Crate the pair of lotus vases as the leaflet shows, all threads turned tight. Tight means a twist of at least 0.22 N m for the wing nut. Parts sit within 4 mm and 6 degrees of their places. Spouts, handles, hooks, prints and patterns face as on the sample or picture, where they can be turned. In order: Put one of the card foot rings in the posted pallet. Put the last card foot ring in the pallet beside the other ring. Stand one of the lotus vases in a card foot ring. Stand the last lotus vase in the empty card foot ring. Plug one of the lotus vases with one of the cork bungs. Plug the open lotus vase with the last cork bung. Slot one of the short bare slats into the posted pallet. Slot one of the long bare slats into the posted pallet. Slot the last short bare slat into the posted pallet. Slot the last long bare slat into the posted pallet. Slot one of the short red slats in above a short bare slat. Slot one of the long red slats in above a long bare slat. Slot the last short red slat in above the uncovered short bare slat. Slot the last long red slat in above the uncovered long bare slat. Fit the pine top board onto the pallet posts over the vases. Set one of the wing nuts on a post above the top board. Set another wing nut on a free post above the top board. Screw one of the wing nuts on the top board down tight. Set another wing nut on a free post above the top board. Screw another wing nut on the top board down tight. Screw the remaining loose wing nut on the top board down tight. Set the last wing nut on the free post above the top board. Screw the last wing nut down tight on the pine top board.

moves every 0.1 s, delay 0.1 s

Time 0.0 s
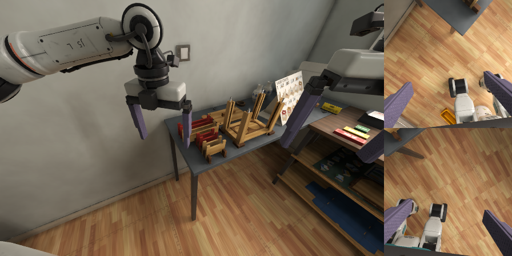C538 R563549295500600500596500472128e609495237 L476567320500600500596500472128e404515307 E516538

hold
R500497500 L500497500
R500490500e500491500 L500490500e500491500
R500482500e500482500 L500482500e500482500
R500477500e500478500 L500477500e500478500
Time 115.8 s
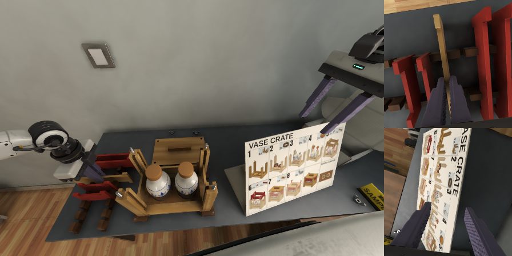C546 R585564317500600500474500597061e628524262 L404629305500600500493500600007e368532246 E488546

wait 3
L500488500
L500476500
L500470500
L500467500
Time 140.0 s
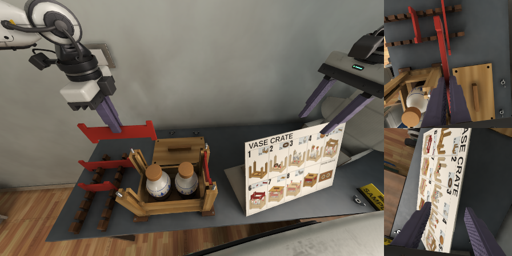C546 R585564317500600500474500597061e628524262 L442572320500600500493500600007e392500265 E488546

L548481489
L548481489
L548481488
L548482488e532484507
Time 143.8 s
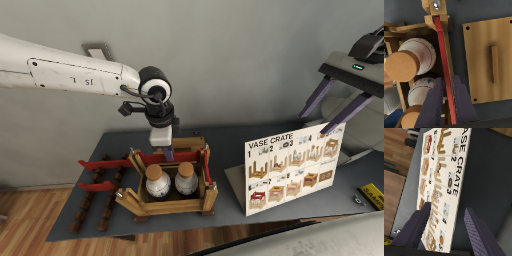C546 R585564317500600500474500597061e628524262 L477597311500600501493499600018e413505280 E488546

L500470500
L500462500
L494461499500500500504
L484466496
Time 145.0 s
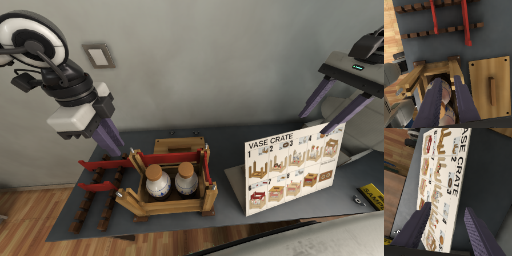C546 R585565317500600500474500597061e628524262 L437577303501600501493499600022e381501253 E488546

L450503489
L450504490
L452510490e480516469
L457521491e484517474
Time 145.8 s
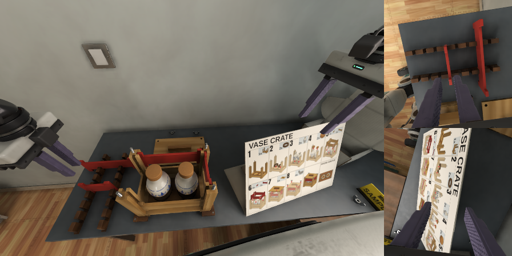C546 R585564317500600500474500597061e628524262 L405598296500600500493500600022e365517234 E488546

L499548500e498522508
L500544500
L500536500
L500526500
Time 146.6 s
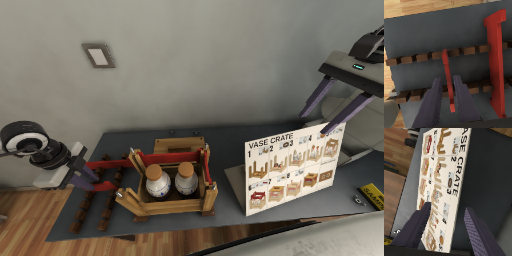C546 R585564317500600500474500597061e628524262 L405621296500600500493500600022e365526238 E488546

L500500500
L500501500
L501507500
L501513501
L500515501e500510503
L500513500e500511502
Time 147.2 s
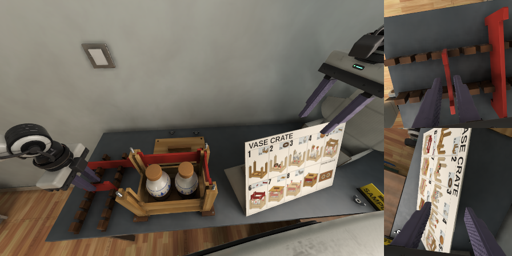C546 R585564317500600500474500597061e628524262 L405625296500600500493500600022e365528240 E488546

Le500506501
L500502500
hold
L500500500500500500478
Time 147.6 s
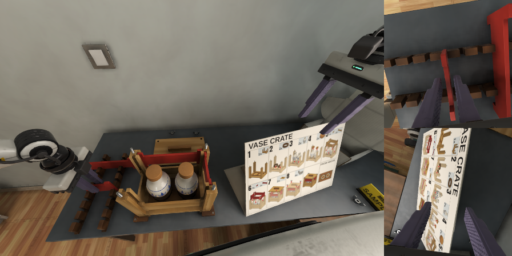C546 R585565317500600500474500597061e628524262 L405628296500600500493500600022e365530240 E488546

hold
hold
hold
hold
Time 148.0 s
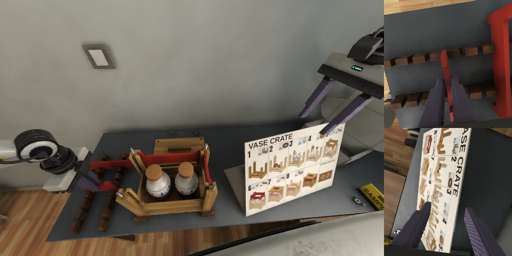C546 R585565317500600500474500597061e628524262 L405628296500600500493500600007e365530240 E488546

hold
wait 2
L500488500
L500476500
L500470500500501500500
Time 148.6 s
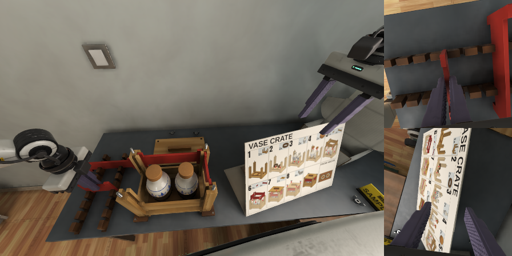C546 R585565317500600500474500597061e628524262 L405624296500600500493500600007e365529238 E488546

L500469500499503500500
L500467500499509500500
L500467500500514500500
L500466500500517500500
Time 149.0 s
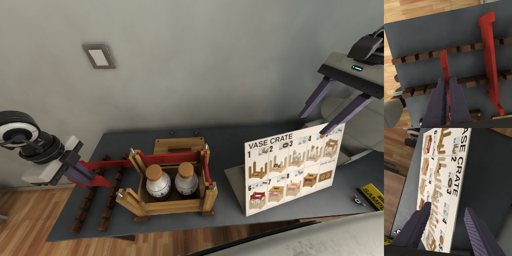C546 R585565317500600500474500597061e628524262 L405610296500600500503500600007e364525235 E488546

L501466500500518500500
L503468500499519500500e502488499
L506470500499519500500e503488502
L510472499500518500500e504489504
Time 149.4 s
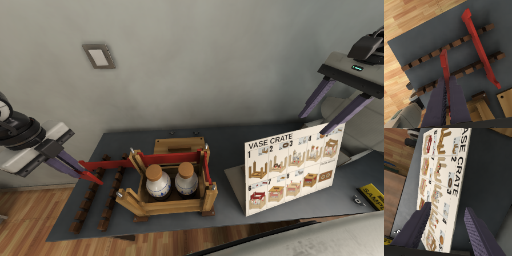C546 R585564317500600500474500597061e628524262 L406595296500600500531500595007e364520234 E488546

L514474499500518500500
L518477499500518500500
L522480499500518500500
L526482499500518500500
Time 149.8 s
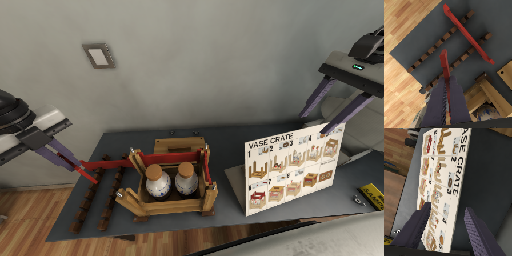C546 R585564317500600500474500597061e628524262 L412584296500600500556500583007e366516237 E488546

L529483498500518500500
L530484498499518500500
L530484499499519500500e512485517
L530484499500519499500
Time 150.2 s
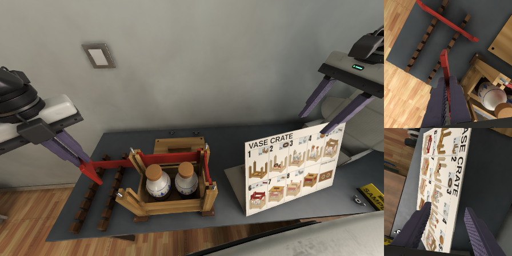C546 R585564317500600500474500597061e628524262 L425577295499600500577501564007e371510245 E488546

L531484498500518499500
L531485498500518500500
L530485499500518500500
L530485498500518499500
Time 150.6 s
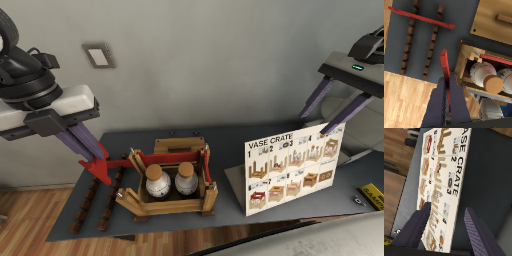C546 R585565317500600500474500597061e628524262 L439570294499600500592501540007e378505253 E488546

L528487498500518499500e516489514
L519499499500517500500e511495511
L510512500500514500500e504504508
L504519500500510499500e500508505
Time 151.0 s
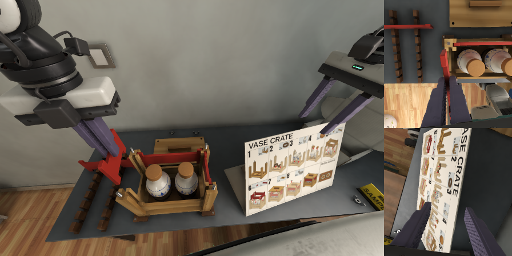C546 R585565317500600500474500597061e628524262 L449567293500600500599500514007e383503258 E488546

L500518500500505500500
L500511500500502500500
L500504500
hold
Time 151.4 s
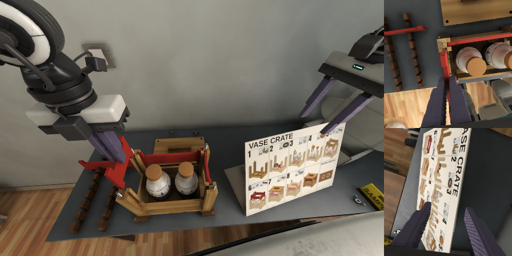C546 R585564317500600500474500597061e628524262 L449573293500600500600500507007e383505259 E488546

hold
L499502500
L499505501
L500508501
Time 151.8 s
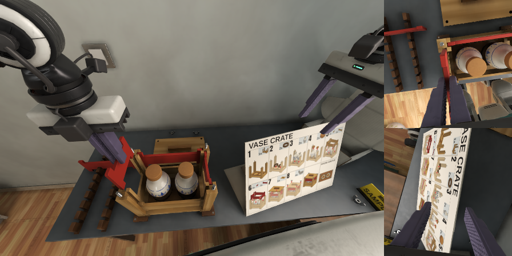C546 R585564317500600500474500597061e628524262 L449574294500600500600500507007e382506259 E488546

L500509500
L500510500
L500512500
L500519500
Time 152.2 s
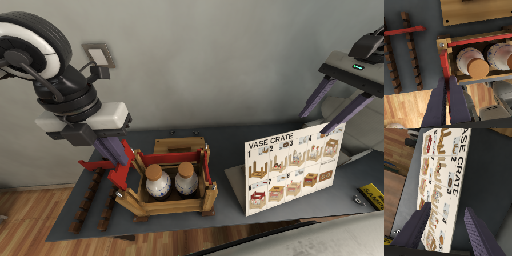C546 R585564317500600500474500597061e628524262 L449578294500600500600500507007e382508260 E488546

L500527500
L500532500
L500532500
L500525500e501506504
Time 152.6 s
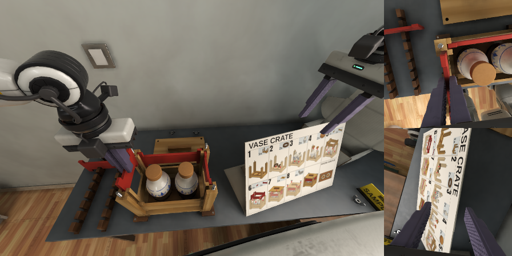C546 R585564317500600500474500597061e628524262 L449590294500600500600500507007e382514262 E488546

L500517500e500503502
L500511500
L500509500
L500505500
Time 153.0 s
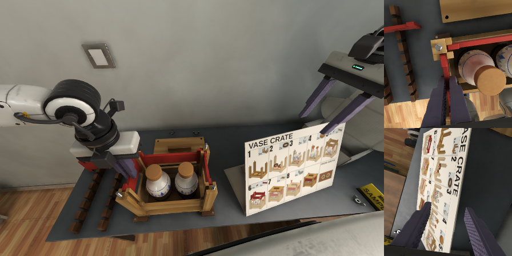C546 R585565317500600500474500597061e628524262 L449598294500600500600500507007e382516263 E488546

hold
hold
R487503504500501500485 L500501500500500500511
R473505508
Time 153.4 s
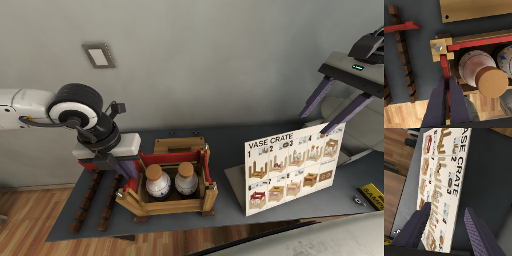C546 R584565318500600500474500597061e628523263 L449599294500600500600500507007e382516263 E488546

R462507511500501500500
R455509513500502500500
R452510514500502500500e477471527
R450510514501502501500e472473529 L500497500
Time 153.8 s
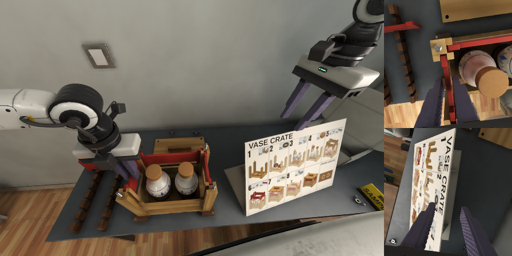C546 R567568323501600500476501597046e619511274 L449599294500600500600500507018e382516264 E488546

R449510514501502501500e469477530 L500486500
R449510515500502501500e465480531 L500473500
R449510515500502501500e462483530 L499463500500499500500
R449510515501502501500e460487528 L499459501500496500504
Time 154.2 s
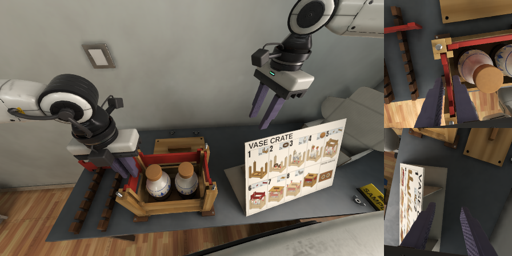C546 R545573329501600499479501598046e604502288 L449591294500600500600500507018e382512261 E488546

R449509515501502501500e458491527 L497467502500490500500
R449509515501502501500e456495525 L493480504499484500500
R449510516501502501500e455498523 L486496508499481500500
R449510516501502501500e454501521 L480510512500481500500
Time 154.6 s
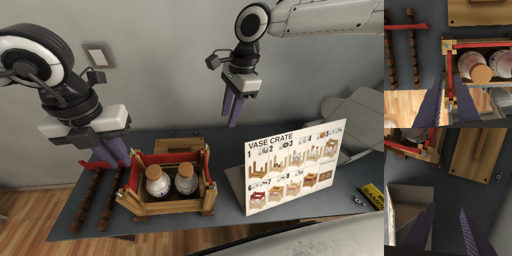C546 R522577335501600500482500598046e584499300 L447578295500600500597500525022e381507258 E488546

R449510515501503501500e452504518 L477516514500481500500
R449510515e451507515 L477517514500481500500
R450512515500502501500e451511513 L477516514500482500500
R452517514500502501500e452515511 L477516514500482500500
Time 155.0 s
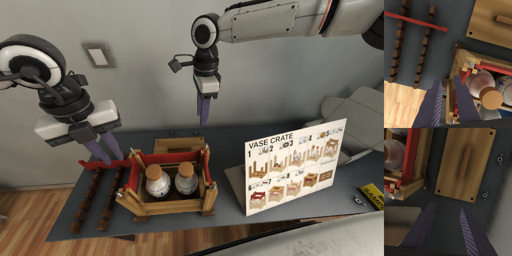C546 R500582342500600500485500599046e562502307 L437585301500600499585500552022e377511255 E488546

R458527512501502500500 L477516514501481501500
R465536511501502500500 L477516514501481501500
R476544509501503501500 L477516513500481500500
R486549506501503501500e482526505 L477516514500481500500
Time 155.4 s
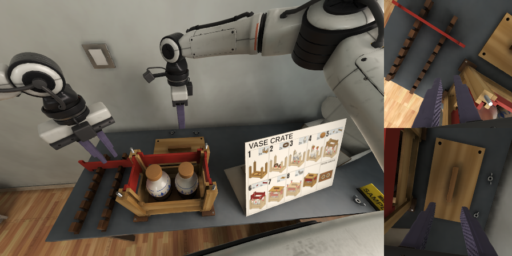C546 R482595347500600499489501599046e545514311 L427592307500600500567500574022e375516254 E488546

R494552503e488525504 L477516514501482500500
R498552501501502500500e493528504 L477515514501482500500
R501549501e496527503 L477516514500481500500
R501544501500502501500e494524502 L477516514500481501500
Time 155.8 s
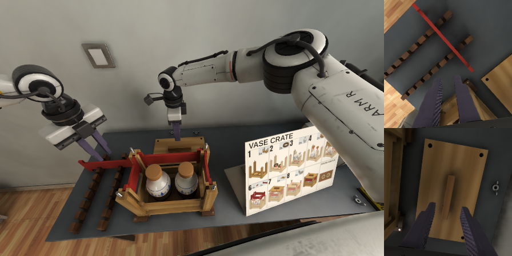C546 R480618348500600500492500600046e540526313 L416599313500600500543500590022e373519253 E488546

R500533500 L477516514500482501500
R500522500 L477516514501482500500
R500511501501500500500 L480517512501481500500
R500504500 L483520510500481500500
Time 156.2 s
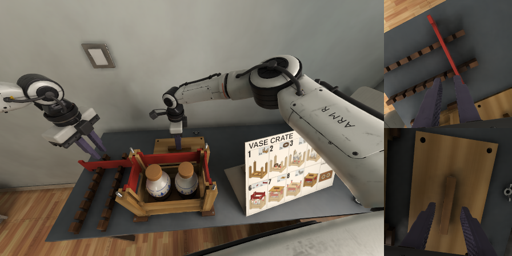C546 R480631348500600500494500600046e539532313 L406606320500600500516500599022e373523254 E488546

L490526506500484500500
L496530502501488501500e502508505
L500528500501493501500
L501521500
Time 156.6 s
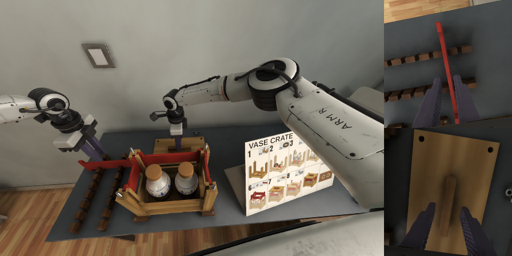C546 R480631348500600500494500600046e539532313 L403618322500600500494500600022e374527257 E488546

L500512500
hold
hold
hold
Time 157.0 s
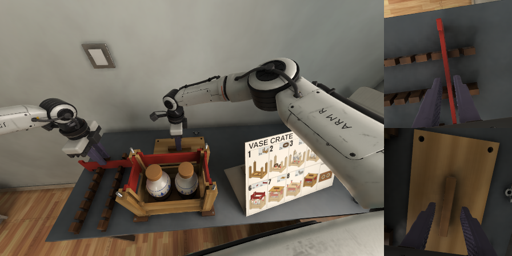C546 R480631348500600500493500600046e539532313 L403623322500600500493500600022e375528257 E488546

hold
R501506500 L499507500
R501512499 L499513500
R501514499 L499515500
R501513500 L499513500500500500478
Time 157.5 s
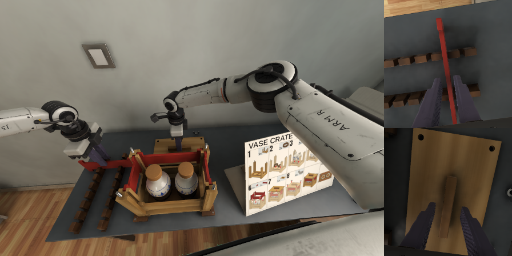C546 R480635348500600500493500600046e538535313 L403626322500600500493500600022e375530258 E488546

R500512500 L500508500
R500511500
R500506500
R500502500
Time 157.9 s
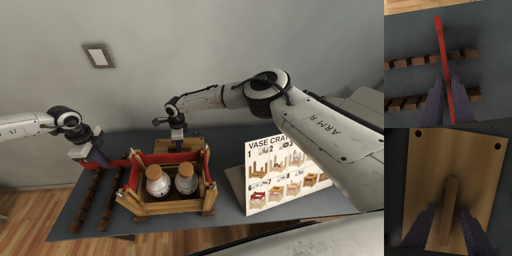C546 R480640348500600500493500600046e538538312 L402629322500600500493500600007e375531259 E488546

hold
R500500500500500500460
R500500500500500500460
R500500500500500500460
hold
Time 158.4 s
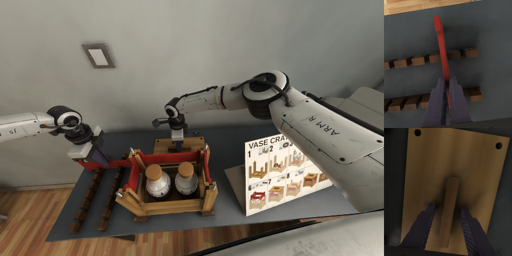C546 R480640348500600500493500600031e538538312 L402629322500600500493500600007e375531259 E488546

R500500500500500500469
hold
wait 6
L500488500
L500476500
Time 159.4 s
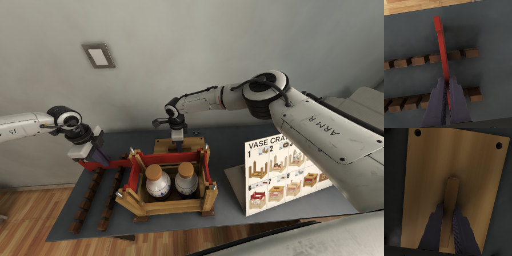C546 R480640348500600500493500600018e538538312 L402629322500600500493500600007e375531258 E488546

L500469500
L499467500
L500460500
L500453500e499479493
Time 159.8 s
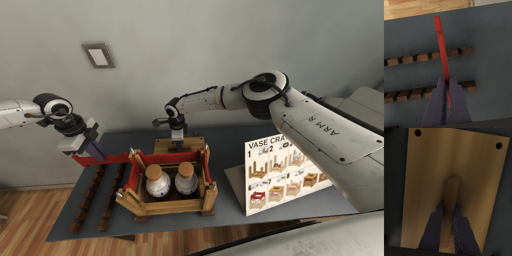C546 R480640348500600500493500600018e538538312 L402615322500600500493500600007e373525255 E488546

L500449500e500478493
L500448500e501479493
L501447499e503480496
L504447498e504480496
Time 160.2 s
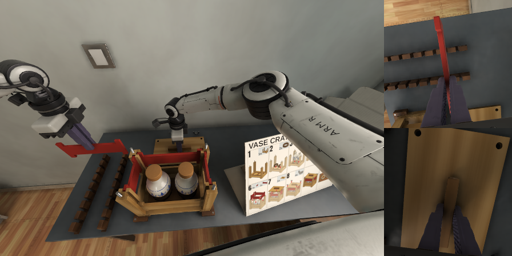C546 R480640348500600500493500600018e538538313 L402592322500600500493500600007e374515252 E488546

L512450494e505480497
L520454490e505481496
L529463485e506483498
L538473480e506484498
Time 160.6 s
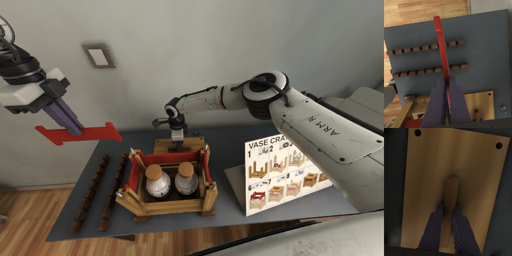C546 R480640348500600500493500600018e537538312 L409571318500600501493499600007e376507251 E488546

L543483477
L546490476
L547494475
L547494475
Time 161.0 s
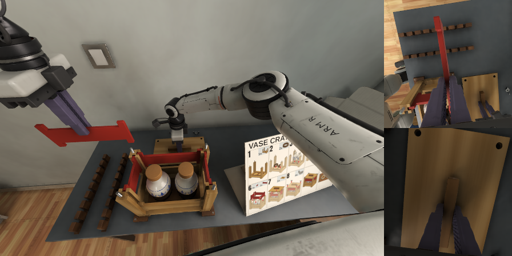C546 R480640348500600500493500600018e537538312 L428564308499600500493499600007e380501252 E488546

L547495475e515485507
L547495476e518483508
L547495475e520484510
L547494475e522484511
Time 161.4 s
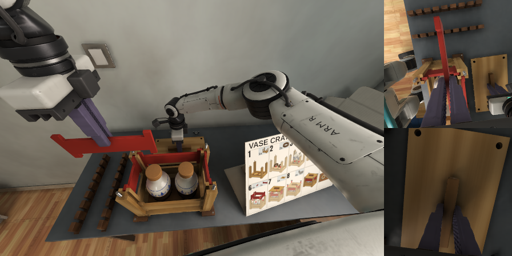C546 R480640348500600500493500600018e537538312 L449561297499600500493500600007e388494256 E488546

L547494475e525483511
L547495476e528483511
L546499476e531484511
L543504478e531487511
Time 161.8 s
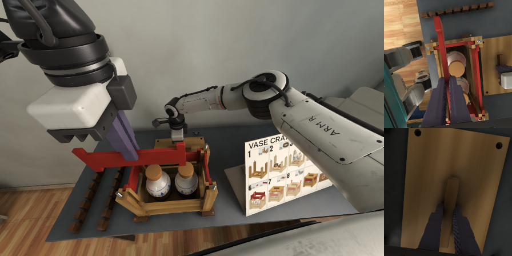C546 R480640348500600500493500600018e537538312 L469559286499600500493500600007e401486261 E488546

L529519485e521497512
L513532493e510506512
L503532498e502509510
L500523500e500507507
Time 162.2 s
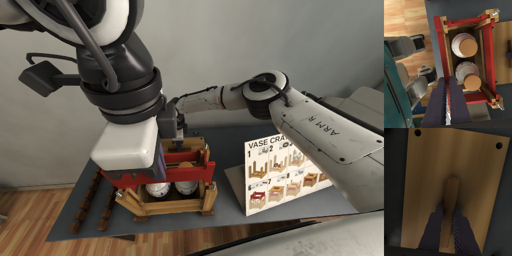C546 R480640348500600500493500600018e538538313 L480569280499600500493500600007e408487266 E488546

L500511501
L500503500
hold
hold
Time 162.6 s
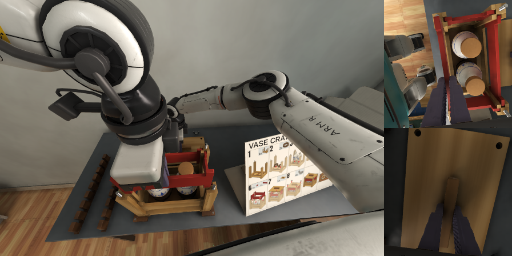C546 R480640348500600500493500600018e537538312 L480573280500600500493500600007e408488267 E488546

L498502500
L497505499
L498507499
L499508500
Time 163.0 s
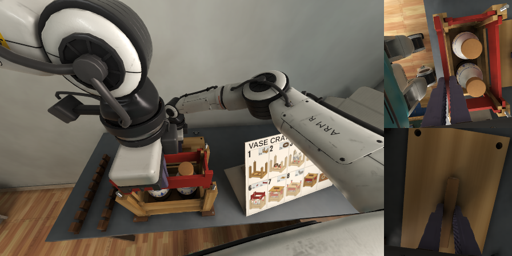C546 R480640348500600500493500600018e538538312 L479575279500600500493500600007e407488267 E488546

L500509500
L501511500
L500519500
L500527500
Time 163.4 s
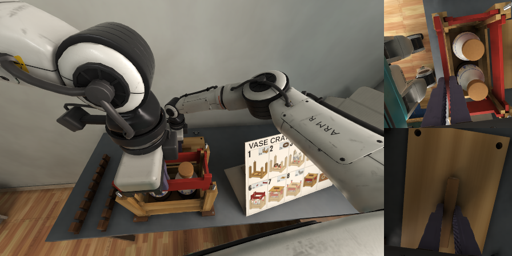C546 R480640348500600500493500600018e537538312 L479579280500600500493500600007e408491269 E488546

L500531500
L500532500e506509510
L500526500500500499500
L500518500
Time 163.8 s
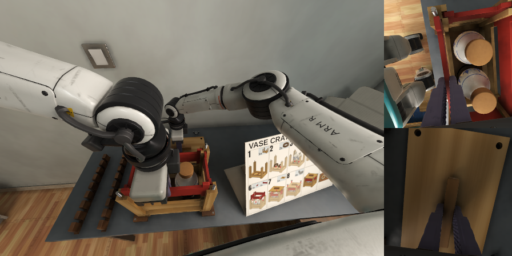C546 R480640348500600500493500600018e537538312 L479593280500600500493500600007e411495274 E488546

L500513500
L500509500
L500505499
hold
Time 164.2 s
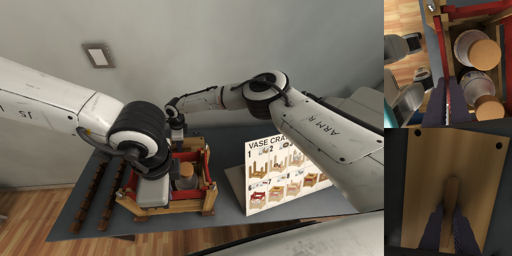C546 R480640348500600500493500600018e537538312 L479598280500600500493500600007e412497275 E488546

hold
L500500500500500500511
hold
hold
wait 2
